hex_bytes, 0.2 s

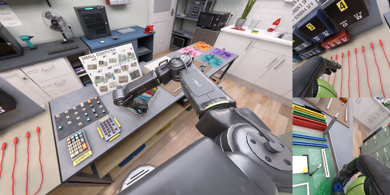R -34 534 364, 0 100 0, 91 0 42, 13, tips 13 28 125, 25 56 126, 6 56 126, -10 41 61, -21 40 55. L -567 352 -11, 0 100 0, 89 0 -46, 96, tips 15 12 123, 21 -106 124, 4 -106 125, -13 -107 122, -28 -104 102. Base. Head -28 48. Camera 572, 0 74 67, 100 0 0

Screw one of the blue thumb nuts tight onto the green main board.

7F67F68087F37FED11FFF8008008008008008008008008008017FF7EA7F87F37F6800800800800800800000800800800800800800800800800800800800800800800800800800800800
